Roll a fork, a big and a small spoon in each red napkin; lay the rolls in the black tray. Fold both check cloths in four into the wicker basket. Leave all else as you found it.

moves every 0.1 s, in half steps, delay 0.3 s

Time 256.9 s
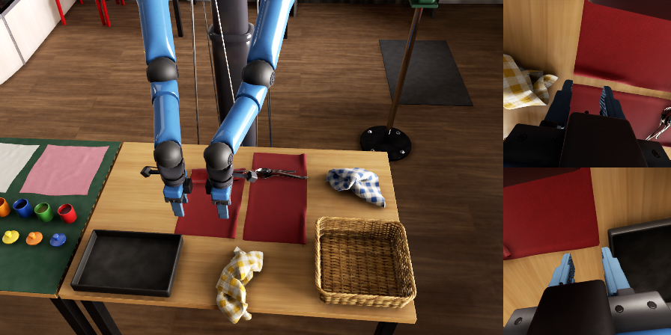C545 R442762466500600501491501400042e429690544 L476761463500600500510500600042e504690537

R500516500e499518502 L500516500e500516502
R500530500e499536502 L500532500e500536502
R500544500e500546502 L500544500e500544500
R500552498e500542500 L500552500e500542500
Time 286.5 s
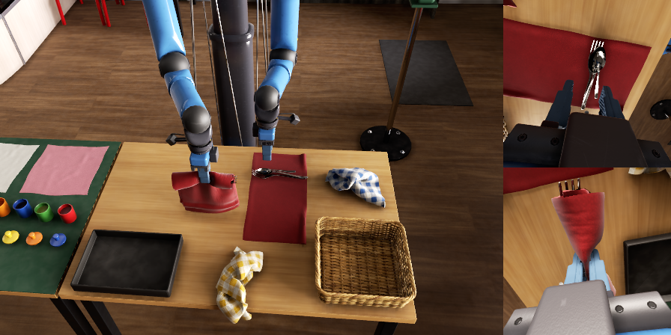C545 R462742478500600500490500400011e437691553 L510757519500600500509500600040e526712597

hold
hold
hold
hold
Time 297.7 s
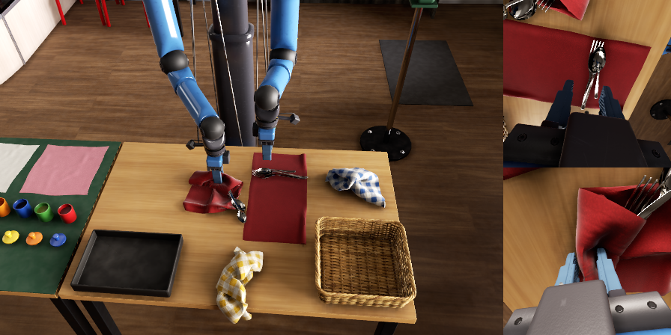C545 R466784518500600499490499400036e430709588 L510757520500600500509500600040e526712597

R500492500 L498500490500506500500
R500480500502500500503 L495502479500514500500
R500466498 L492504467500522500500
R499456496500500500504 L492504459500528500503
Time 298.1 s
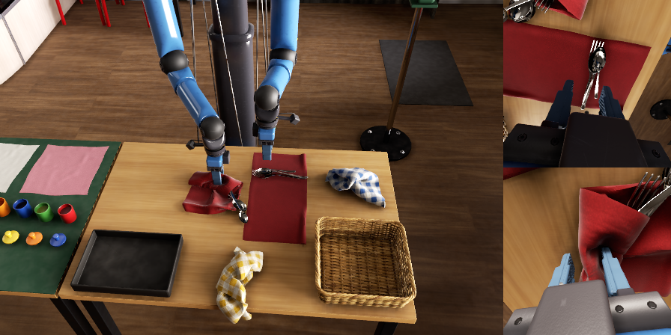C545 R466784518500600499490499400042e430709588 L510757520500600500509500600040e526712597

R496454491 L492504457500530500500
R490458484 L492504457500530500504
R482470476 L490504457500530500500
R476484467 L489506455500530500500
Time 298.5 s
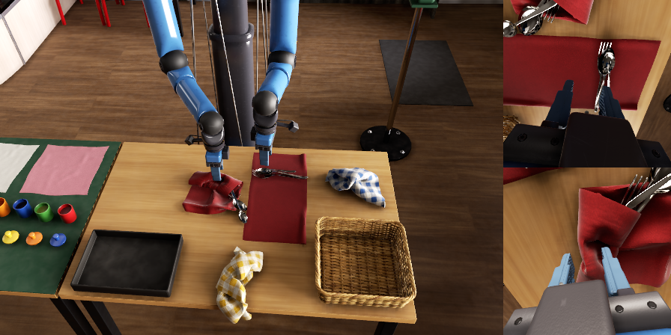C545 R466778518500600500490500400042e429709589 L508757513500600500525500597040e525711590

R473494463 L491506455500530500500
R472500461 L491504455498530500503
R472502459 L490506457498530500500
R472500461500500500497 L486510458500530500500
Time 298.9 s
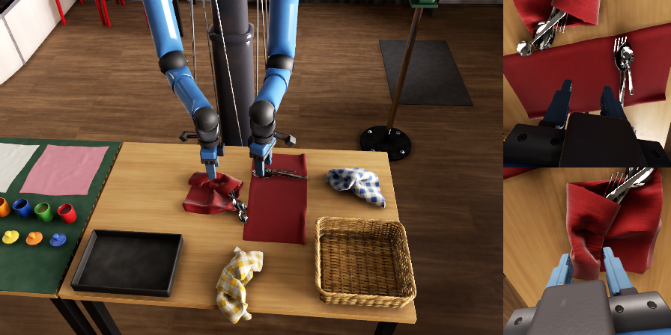C545 R462771512500600500490500400046e429708584 L506759502500600501550499587044e522709578

R473500463 L482514459500530500500
R472502461 L478518460498530500500
R472502461 L471526464500530500500
R472502461 L467532465500530500500
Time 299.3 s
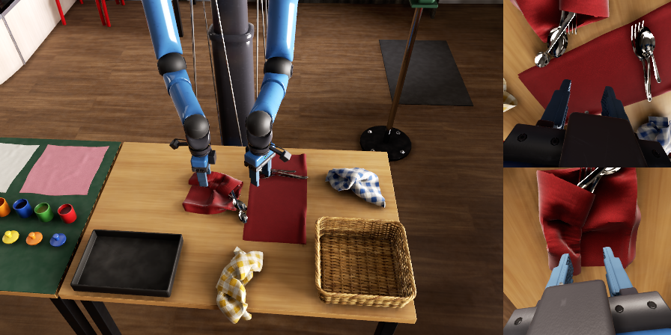C545 R455771503500600500491500400046e429706578 L503761492500600501569499573047e520707569

R473510463 L462534464498530500500
R478518466 L463534466498530500500
R487524479 L468532469500526500500
R494528491 L471526474500522500503
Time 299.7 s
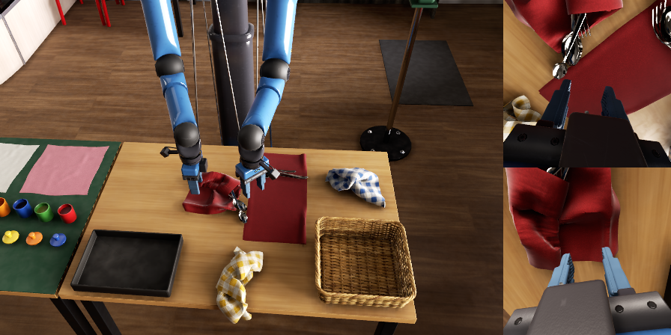C545 R449772495500600500490500400043e428703571 L496767484500600501584499555047e516703559

R497522497 L479518482498516500500
R500514500 L487510491498510500500
R500506502 L495504495
hold
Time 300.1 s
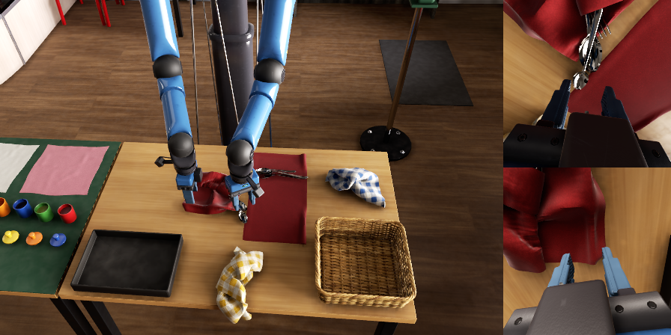C545 R446777491500600500490500400043e428701567 L489774478501600501592499539047e512698552

R500500500
hold
hold
hold
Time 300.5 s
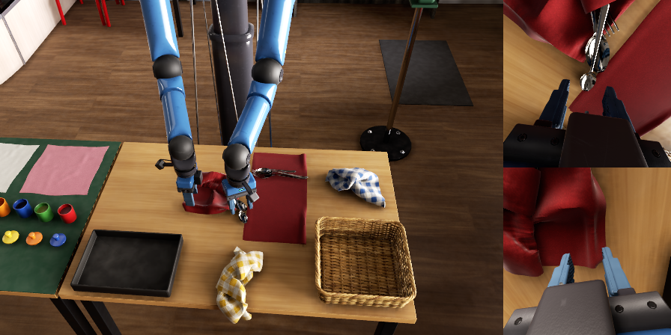C545 R446779491500600500490500400043e428701567 L488775476500600500594500535050e511697550

R500508498 L500510500500500500496
R501518496 L500520500500498500492
R501524494 L500526500500496500500
R500526492500500500503 L501530498500494500491
R499522494 L501524498
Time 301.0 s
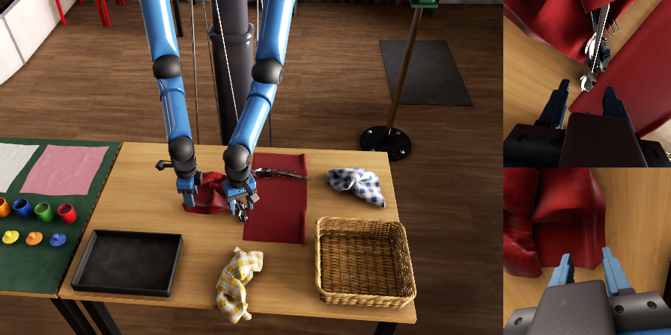C545 R446780490500600500490500400043e428701566 L488777477500600500594500535050e511697550

R499512496 L500516500500498500500
R500506500
hold
hold
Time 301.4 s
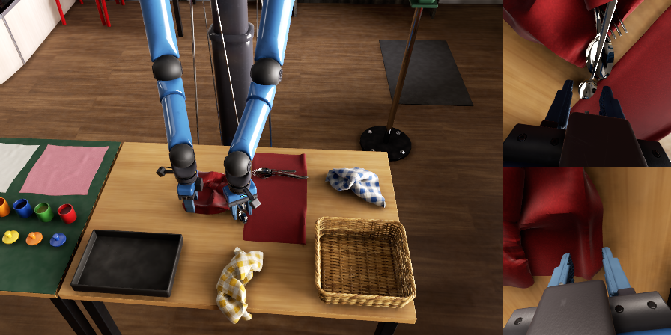C545 R446786489500600500490500400046e429698562 L488783476500600500592499538041e510694547

hold
hold
hold
R500500500 L500500500
R500502500
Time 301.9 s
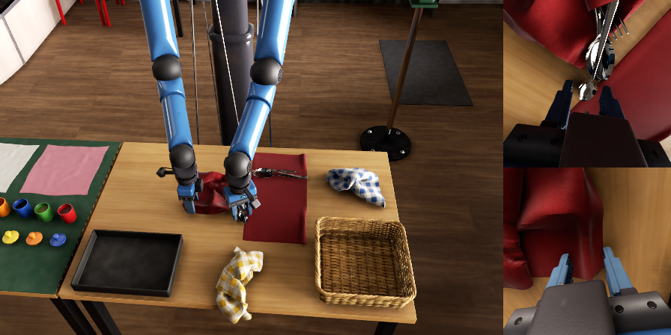C545 R446786489500600500490500400046e429698561 L488783476500600500592500538041e510694547

R500504500
R500504500
R500504500500500500492
R500504502
R501504504500500500490
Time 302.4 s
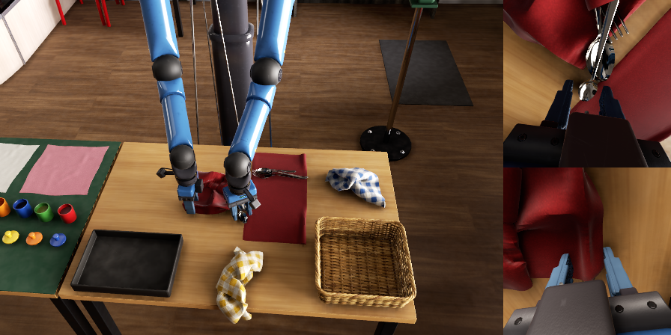C545 R446787489500600500490500400046e429698561 L488783476500600500592500538041e510694547

R499504506
R499504506498500500490
R499506506498500500490
R499506506500500500490
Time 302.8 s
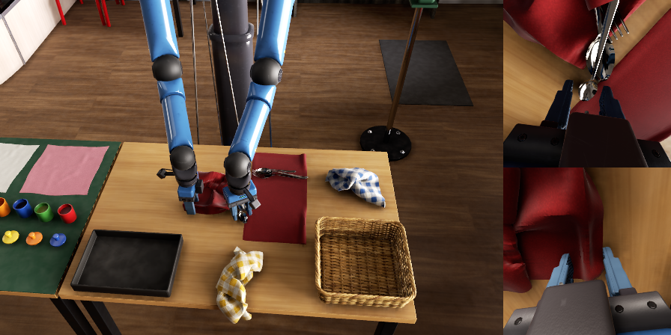C545 R446788489500600500490500400038e430698561 L488783476500600500592500538041e510694547

R499506506500500500490
R499506506500500500491
R499506506
R499506506500500500495
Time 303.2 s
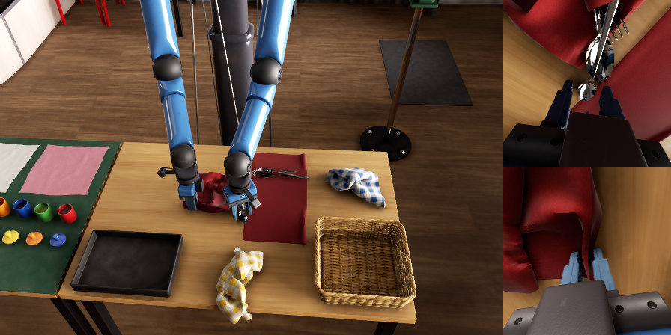C545 R446788490500600500490500400016e429699563 L488783476500600500592500538041e510694547

R500506508
R500506508
hold
hold
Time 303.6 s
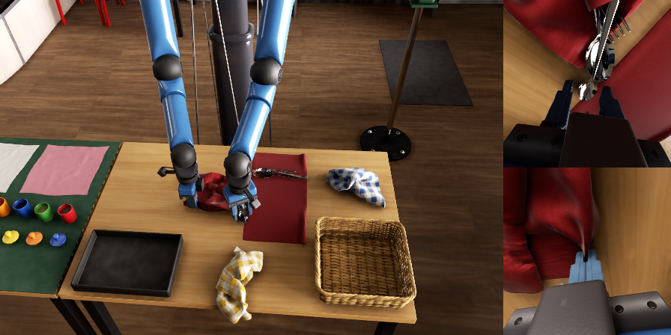C545 R446787491500600499490499400003e429699564 L488783476500600500592500538041e510694547

R499506504502500500490
hold
hold
hold
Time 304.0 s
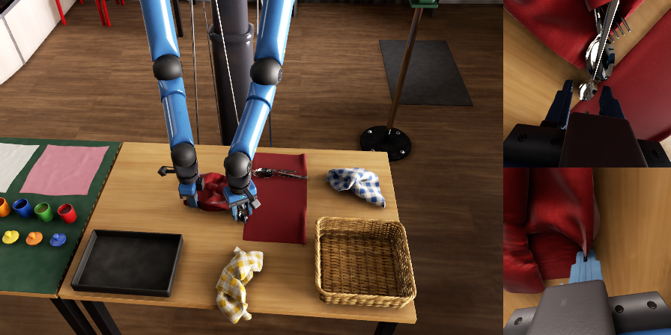C545 R446787491500600499490499400003e429700564 L488783476500600500592500538041e510694547

L500504500
L500510500
L500514500
L500514500
L500510500
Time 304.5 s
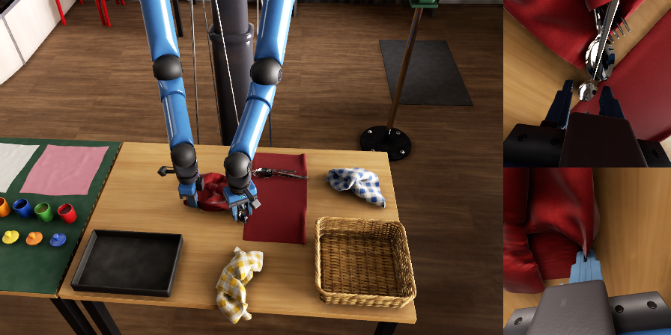C545 R446787491501600499490499400003e429700564 L488784476500600500592499538041e510694546

L500506498
hold
hold
L500500500500500500460
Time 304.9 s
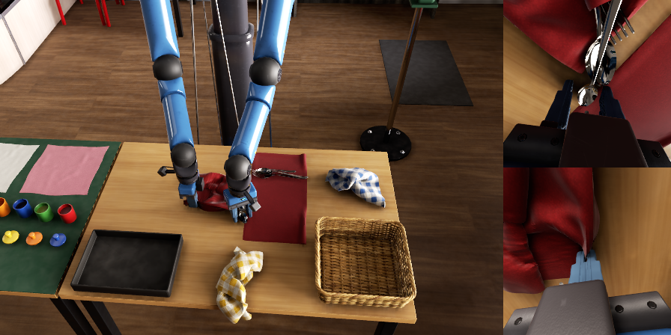C545 R446787491501600499490499400003e429700564 L488787476500600500592499538041e509692544

hold
hold
hold
hold
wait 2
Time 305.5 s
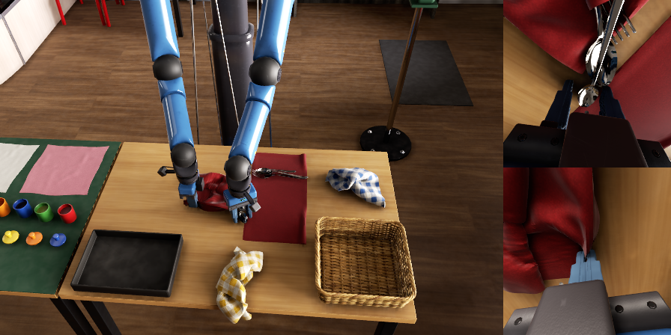C545 R446787491501600499490499400003e429700564 L488787476500600500592500538037e509692544

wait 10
L506492490
L512482481
L522466482500496500500
L532456488500492500500
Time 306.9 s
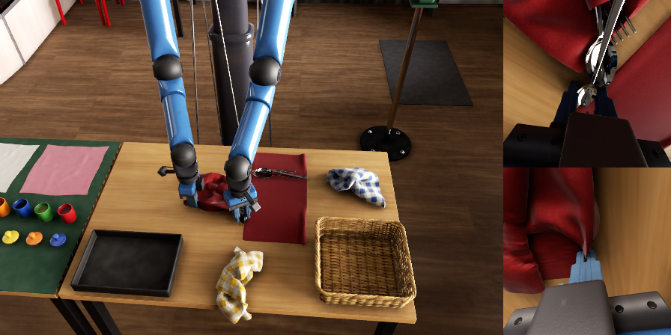C545 R446787491501600499490499400003e429700564 L488787476500600500592499538027e509692544

L538466497500482500500
L540482503500472500500
L536494506500468500500
L534500506500466500500
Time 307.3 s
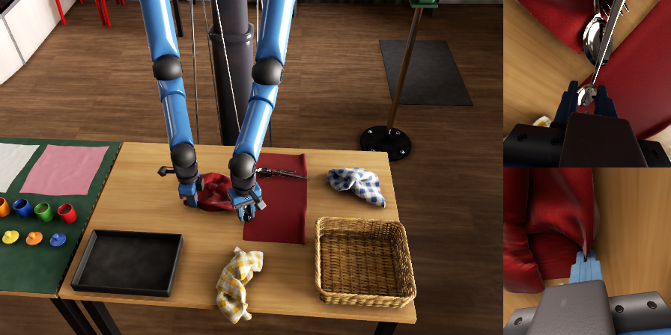C545 R446787491501600499490499400003e429700564 L493779472500600500590500543027e513694546

L534500506500466500500
L534500504500468500500
L534500506502468500500
L534500506500468500500
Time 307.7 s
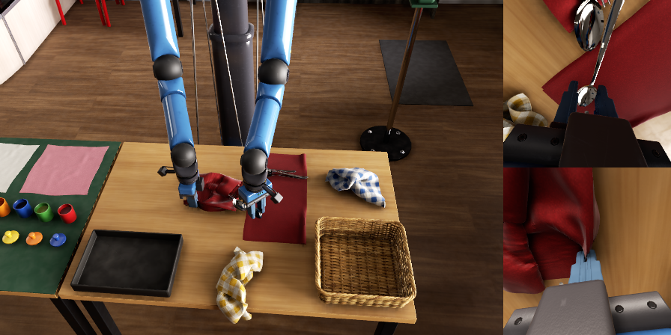C545 R446787491501600499490499400003e429700564 L501778473500600500579500561027e516697549

L536500506500468498500
L534500506500468498500
L534500504500468500500
L534500504500468500500
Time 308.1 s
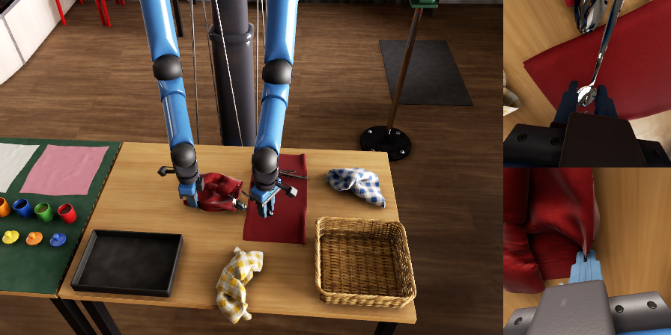C545 R446787491501600499490499400003e429700564 L509778475500600500559500581027e520699552

L534500506500468500500
L534500506500468500500
L534504504500468500500
L532512505500468500500
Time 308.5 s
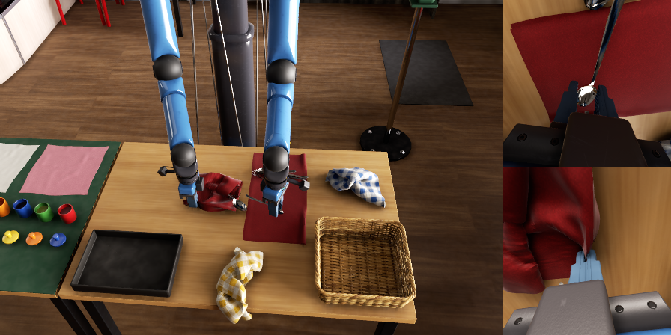C545 R446787491501600499490499400003e429700564 L517778476500600500536500593027e523700554

L524526505500478500500
L513534501500488500500
L506530499
L502522500
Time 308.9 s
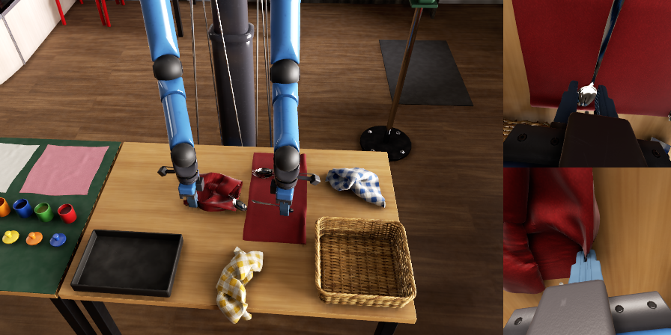C545 R446787491501600499490499400003e429700564 L525780477500600500513500599027e526700554

hold
L500502500
hold
hold
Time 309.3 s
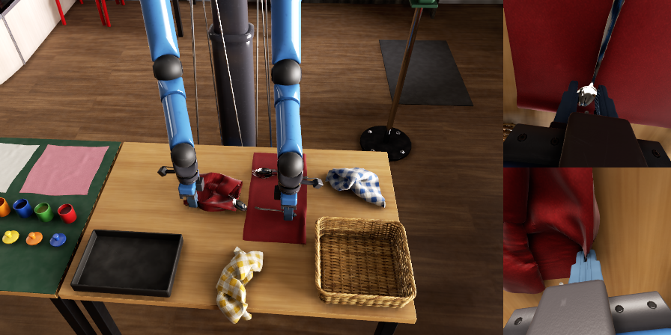C545 R446787491501600499490499400003e429700564 L526786477500600500510500600027e526699552

hold
hold
L498500500500500500515
hold
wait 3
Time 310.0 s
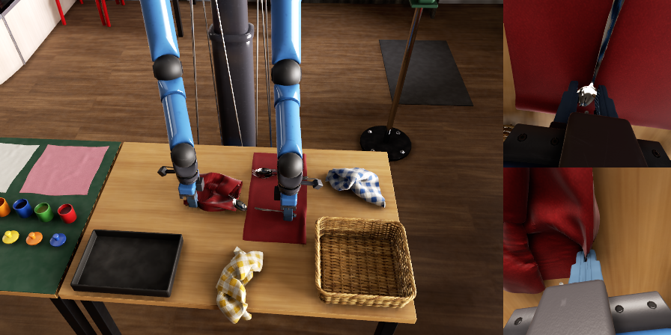C545 R446787491501600499490499400003e429700564 L526786477500600500510500600027e526699552

hold
hold
hold
hold
